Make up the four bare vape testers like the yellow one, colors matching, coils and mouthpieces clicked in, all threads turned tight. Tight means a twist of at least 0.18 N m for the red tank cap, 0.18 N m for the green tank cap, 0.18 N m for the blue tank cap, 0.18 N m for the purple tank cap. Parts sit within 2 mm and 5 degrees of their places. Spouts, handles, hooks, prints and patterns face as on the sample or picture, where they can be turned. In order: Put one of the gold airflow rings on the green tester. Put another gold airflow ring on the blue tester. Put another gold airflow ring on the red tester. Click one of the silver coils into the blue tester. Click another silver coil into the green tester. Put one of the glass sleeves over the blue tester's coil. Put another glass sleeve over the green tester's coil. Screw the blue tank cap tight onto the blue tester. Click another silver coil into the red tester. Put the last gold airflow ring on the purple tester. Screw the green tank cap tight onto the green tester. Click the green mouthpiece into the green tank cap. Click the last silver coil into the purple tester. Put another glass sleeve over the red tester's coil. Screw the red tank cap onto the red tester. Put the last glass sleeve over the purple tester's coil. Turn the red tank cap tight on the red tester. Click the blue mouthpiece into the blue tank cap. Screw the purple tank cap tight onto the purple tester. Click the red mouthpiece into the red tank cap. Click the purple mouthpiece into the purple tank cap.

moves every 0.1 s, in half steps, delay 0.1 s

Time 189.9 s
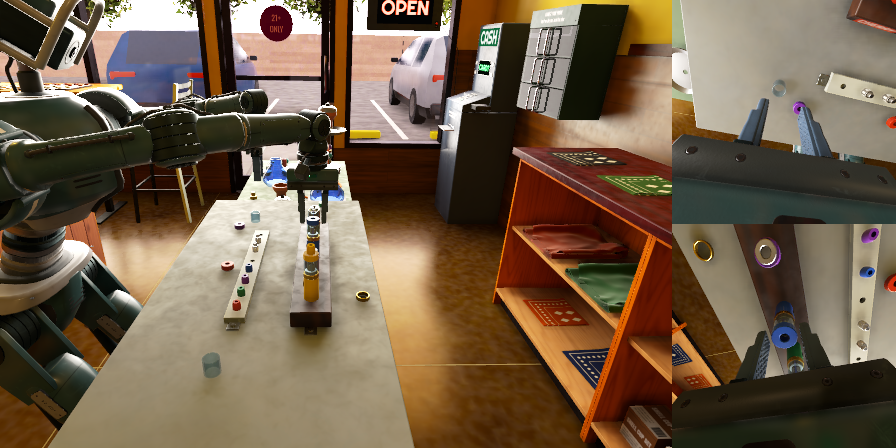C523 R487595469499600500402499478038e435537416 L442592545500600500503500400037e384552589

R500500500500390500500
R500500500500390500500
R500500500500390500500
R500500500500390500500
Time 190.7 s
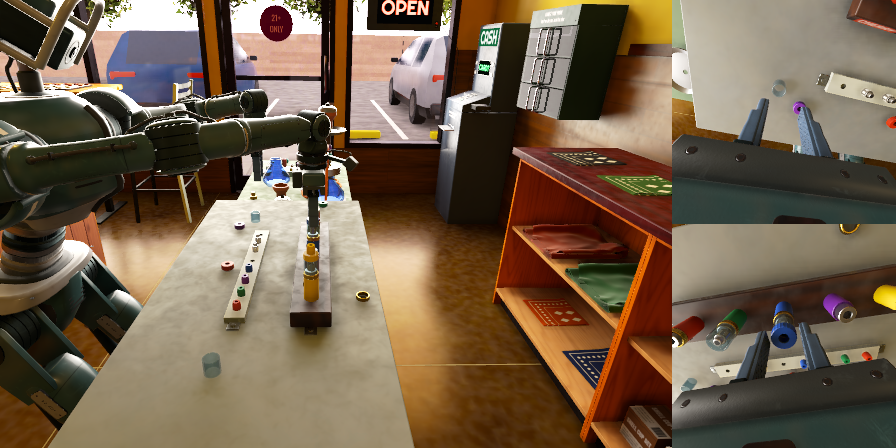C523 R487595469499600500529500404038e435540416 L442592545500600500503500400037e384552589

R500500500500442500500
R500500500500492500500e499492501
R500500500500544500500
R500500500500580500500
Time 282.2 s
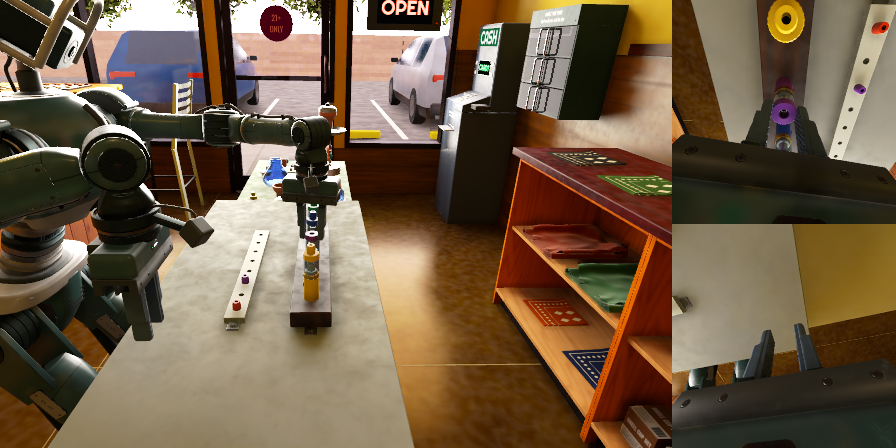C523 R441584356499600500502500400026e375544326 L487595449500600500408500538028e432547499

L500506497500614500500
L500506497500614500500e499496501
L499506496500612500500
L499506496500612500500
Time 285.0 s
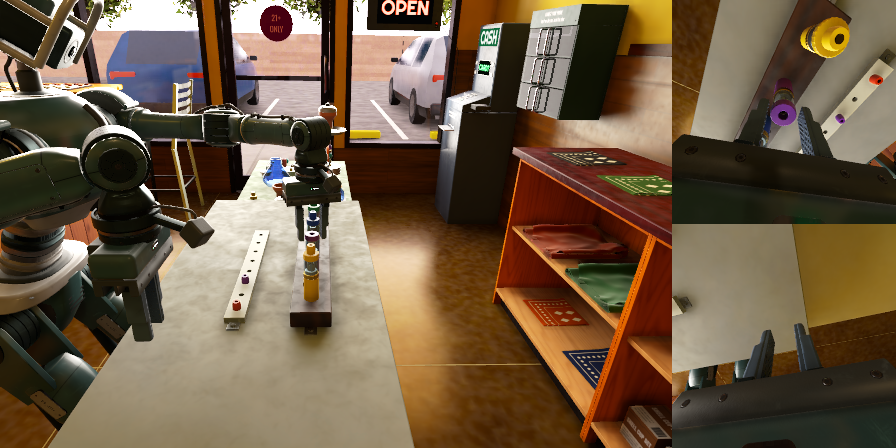C523 R441584356499600500502500400026e375544326 L487595449500600500412500452037e432547499

L499500501500388500500
L499500501500390500500e500498503
L500502500500390500500
L500500500500388500500
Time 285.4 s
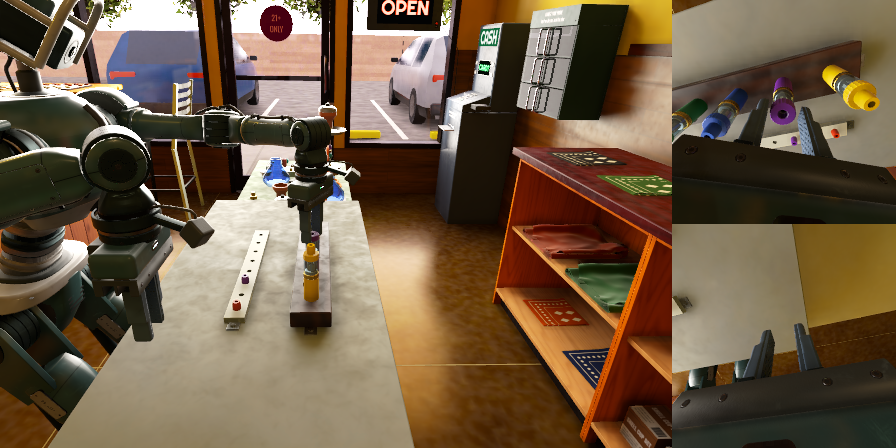C523 R441584356499600500502500400026e375545326 L487595449500600500476500403037e432548499

L500500500500388500500
Re499500501 L500500500500390500500e500498503
L500500500499390499500
L500500500499388499500
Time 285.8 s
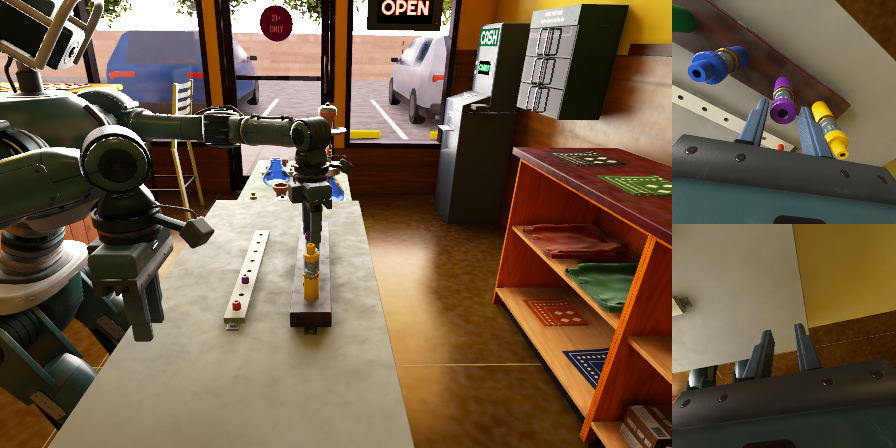C523 R441584356499600500502500400026e375545326 L487595449500600500556500417037e432548499

L500500500500388500500
L500500500500390500500
Re500502500 L500500500500390500500e500496500
L500500500500388500500
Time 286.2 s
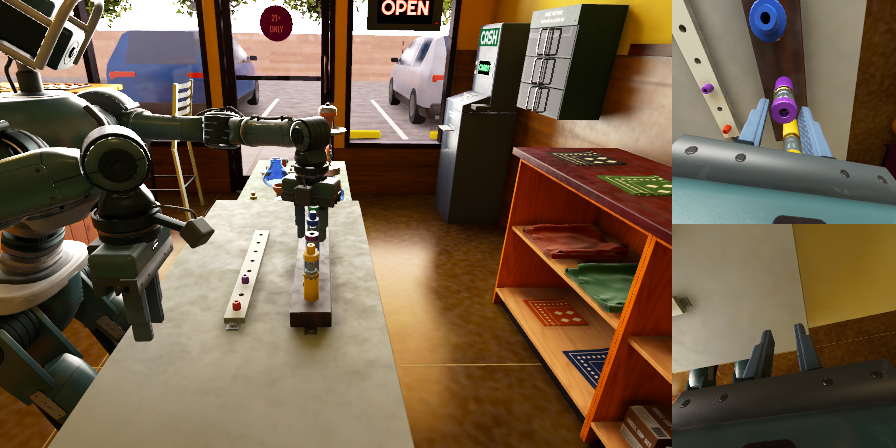C523 R441584356499600500502500400026e375545326 L487595449500600500599500485037e432548499

L500500500500388500500
L500502500500398500484
L500500500500440500500
L500500500500492500500
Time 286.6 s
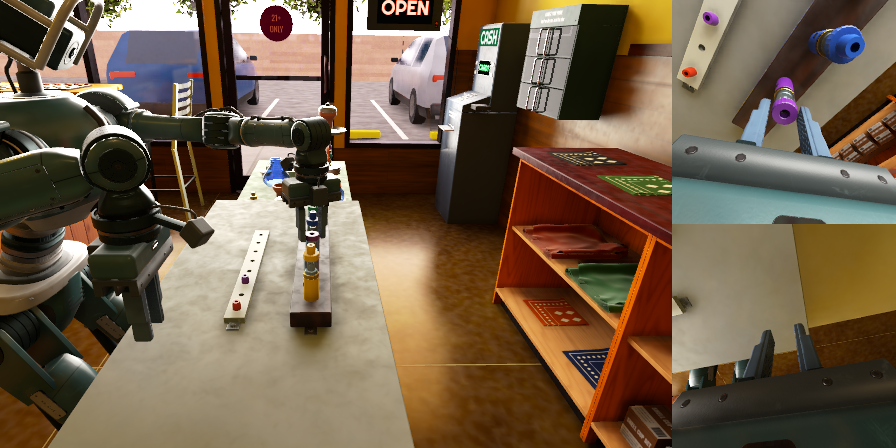C523 R441584356499600500502500400026e375545326 L487595449500600500586500551028e432549499

L499500499500548500500
L499500499500590500500
L499500499500608500500e498494504
L500500500500612500490
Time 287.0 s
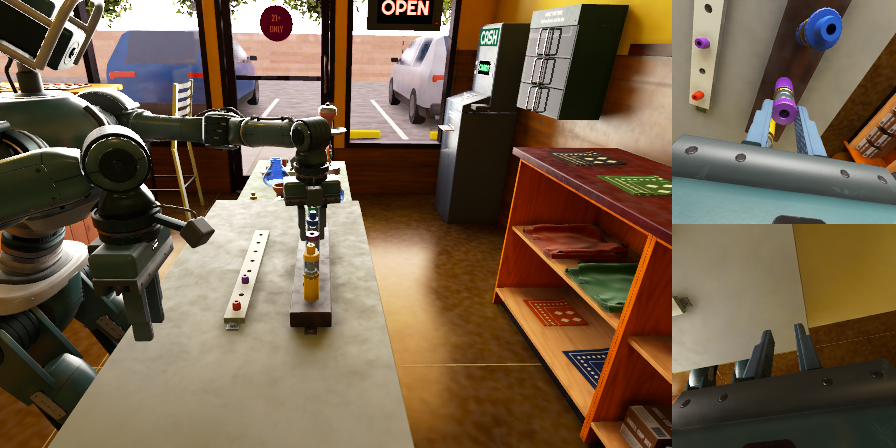C523 R441584356499600500502500400026e375544326 L487595449500600500600500498028e432548499

L500500500500612500500
L500500500500612500500
L501500499500612500500
L501500499500612500500
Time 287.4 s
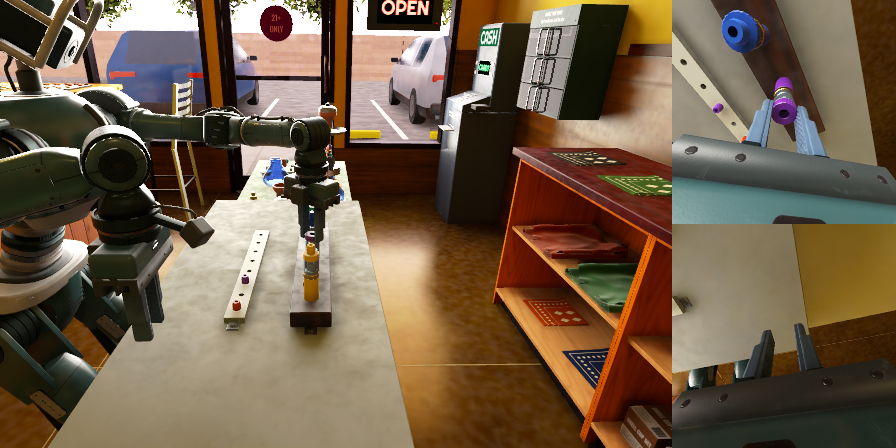C523 R441584356499600500502500400026e375544326 L487595449500600500566500425027e432549499

Re501500501 L501500499500610500500e499492499
L501500499500610500500
L501500499500612500500
L501500499500612500500
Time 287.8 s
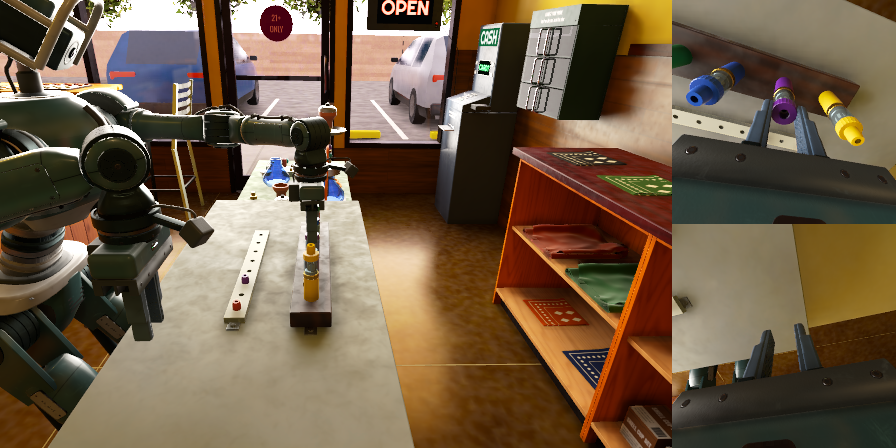C523 R441584356499600500502500400026e375544326 L487595449500600499489499401027e432548500

L501500499500610500500
L501500499500610500500
L500500497501612499500e500492497
L500500497501612499500
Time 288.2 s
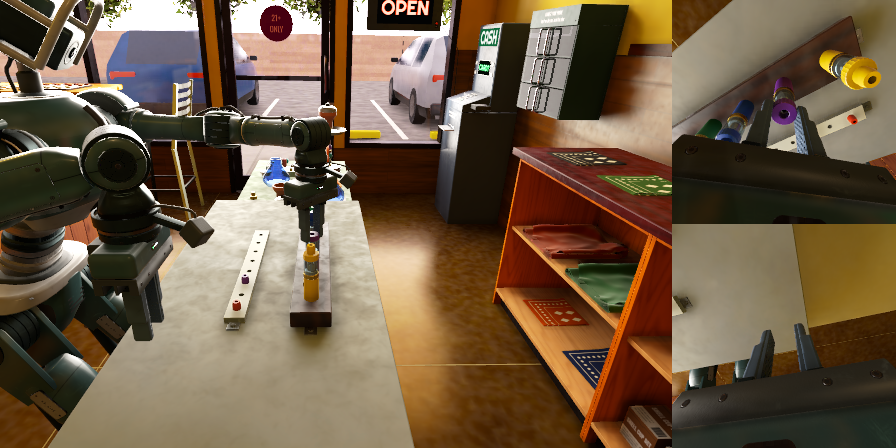C523 R441584356499600500502500400026e375544326 L487595449500600499419499441027e432548500

L500500497501610499500
L500500497501612499500
L500500497501612499500
L500500497501612499500e499492499
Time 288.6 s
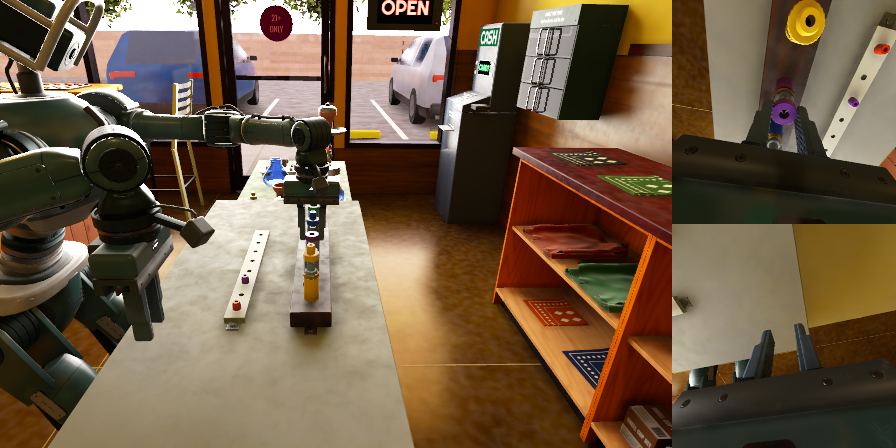C523 R441584356499600500502500400026e375545326 L487595449499600499402500520027e432548499

L500500497501612499500
L500500497501612499500
L500500497499610499500
L500500497499610499500
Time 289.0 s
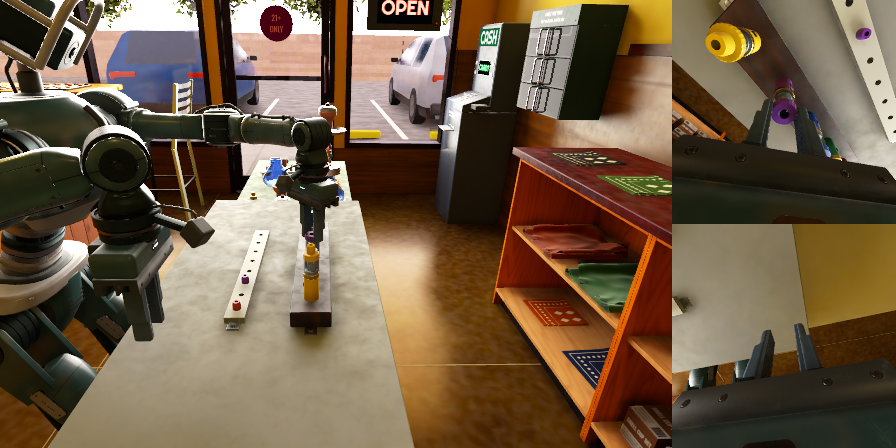C523 R441584356499600500502500400026e375544326 L487595449500600500449500586027e432547499

L500500497499612499500
L500500497499612499500
L499500499500612500500e500494503
L499500499500604500500
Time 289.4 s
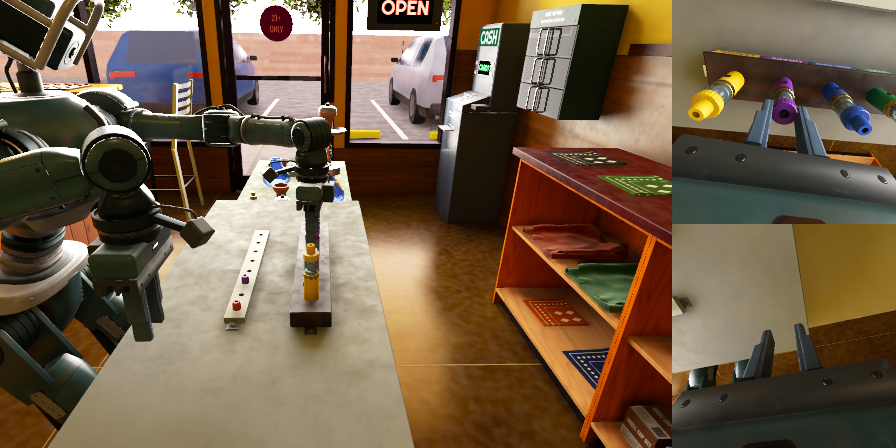C523 R441584356499600500502500400026e375544326 L487595449500600500529500596027e432547499

L499500499500566500500
hold
hold
hold
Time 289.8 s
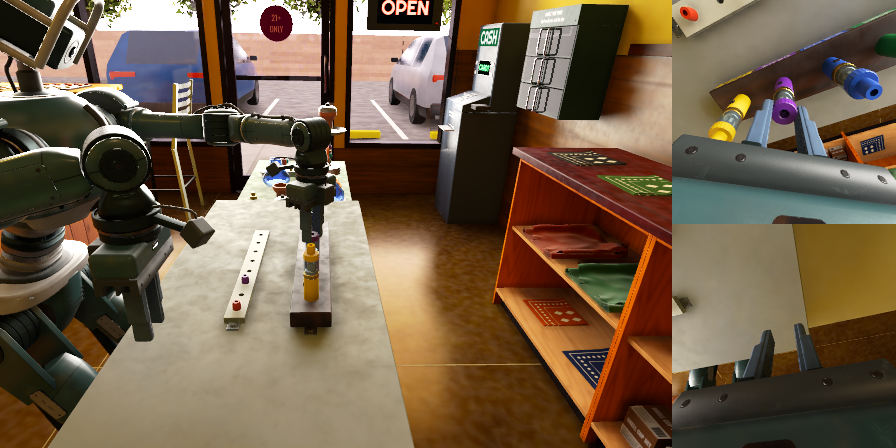C523 R441584356499600500502500400026e374544326 L487595449500600500555500583027e432547499

L499500499500496500510
L499500499500484500500
L499500499500446500500
L501500501500410500500
L501500501499392499500
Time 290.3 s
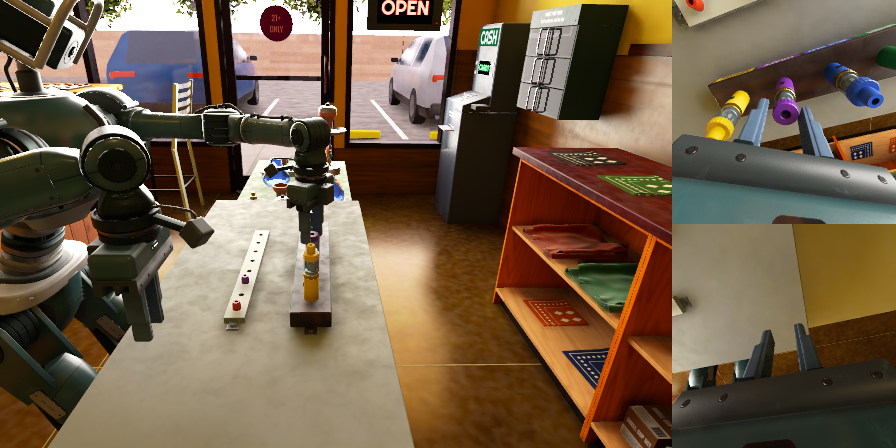C523 R441584356499600500502500400026e374544326 L487595449500600500531500595037e432547499

L500500500499388499500e503496503
L500500500500388500500
L500500500500388500500
L500500500500390500500
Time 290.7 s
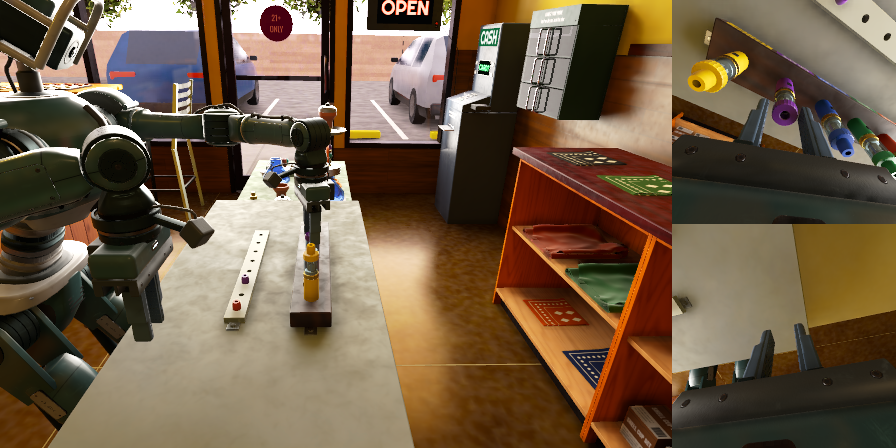C523 R441584356499600500502500400026e374544326 L487595449500600500451500587037e432547499

L501500501500390500500
L500500500500388500500e500496497
L500500500500388500500
L500500500500388500500
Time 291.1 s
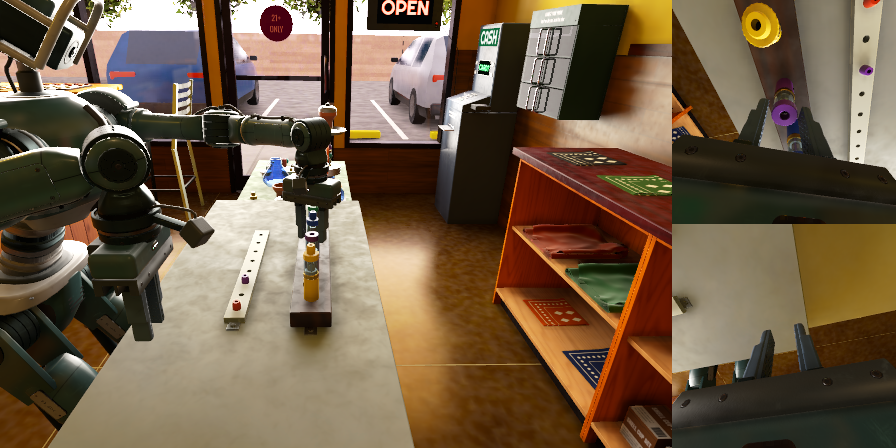C523 R441584356499600500502500400026e374544326 L487595449500600500402500522037e432547499

L500500500500390500500
L500500500500390500500
Re499500501 L499500501500388500500e501498504
L499500501500388500500
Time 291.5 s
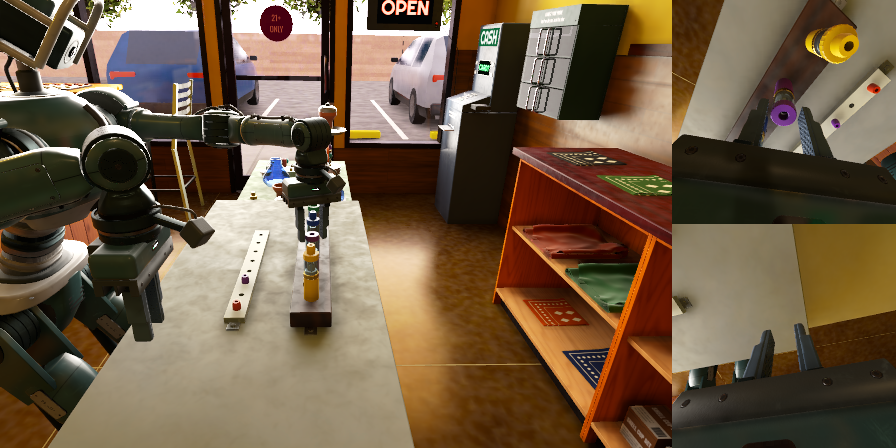C523 R441584356499600500502500400026e374544326 L487595449500600500418500443037e432548499

L500500500499388499500
L501500499499390499500
L500500500500390500500
L500500500500388500500e500498497
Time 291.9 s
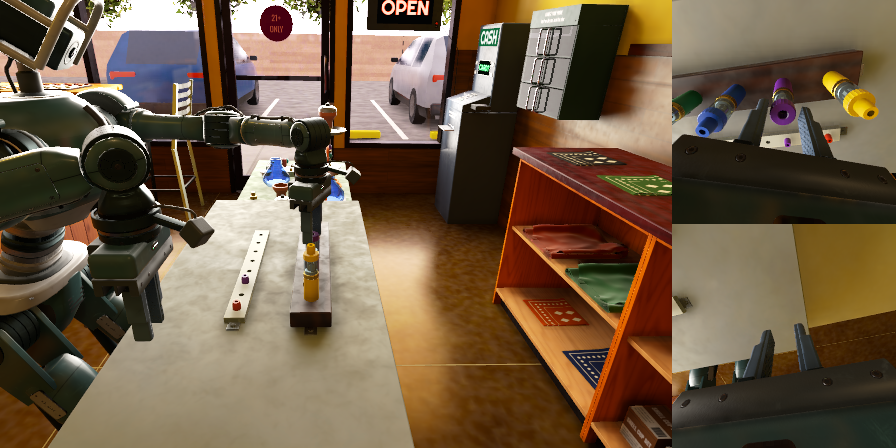C523 R441584356499600500502500400026e374544326 L487595449500600500487500401037e432548499

Re503504500 L500502500500388500500
L500500500500388500500
Re501504501 L500500500500390500500e501498501
L500498500500390500500
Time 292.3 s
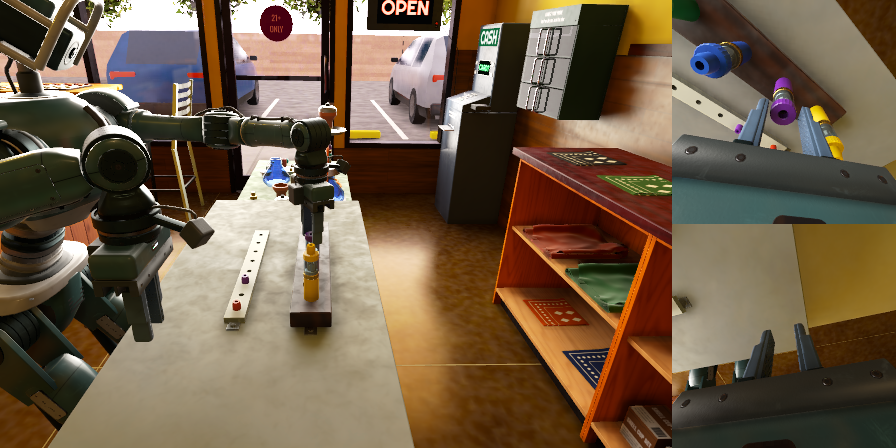C523 R441584356499600500502500400026e375544326 L487595449500600500565500424037e432548499

L500500500499388499500
L499502499499388499500
L500500500500390500500
L500500500500390500500e499498499
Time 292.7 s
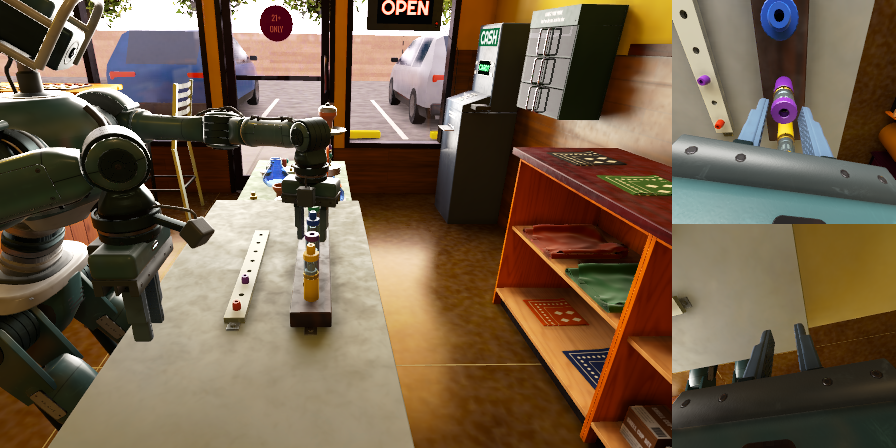C523 R441584356499600500502500400026e375544326 L487596449500600500600500496037e432549499

L500500500500398500484
L501500501500438500500
L500500500500490500500
L499500499500548500500
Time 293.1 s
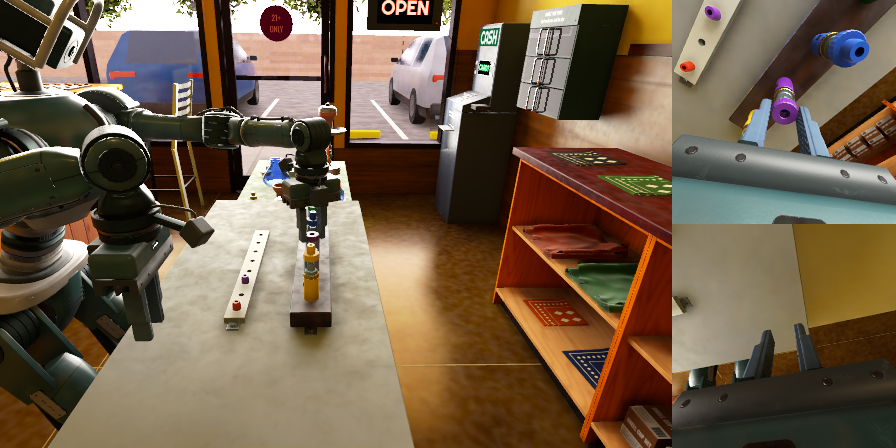C523 R441584356499600500502500400026e374544326 L487595449500600500586500551029e432549499

L499500499500590500500
L499500499500606500500
Re501500501 L500500500500608500490e500494503
L500500500500608500500
